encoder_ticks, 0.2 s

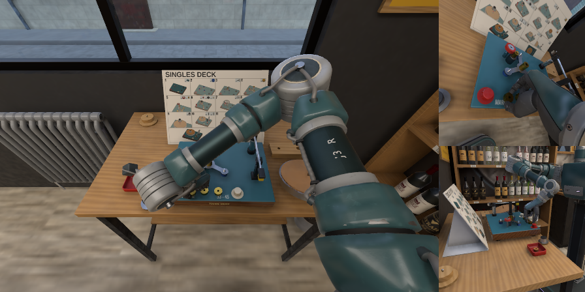R joints 102 17 -113 124 -112 99 -34, 420 -14 865, 0 -1 -100, 78 -63 0, 9, tips 15 30 124, 16 64 125, 6 44 66, -9 40 59, -21 40 53. Torso joints 620. Base. Camera 131 -23 1343, 68 -18 -71, -26 -97 0
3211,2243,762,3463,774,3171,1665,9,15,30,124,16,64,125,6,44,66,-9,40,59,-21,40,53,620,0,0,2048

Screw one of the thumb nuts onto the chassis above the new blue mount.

3210,2242,761,3462,773,3169,1665,0,16,40,122,17,55,123,6,44,64,-10,41,57,-21,41,52,620,0,0,2048
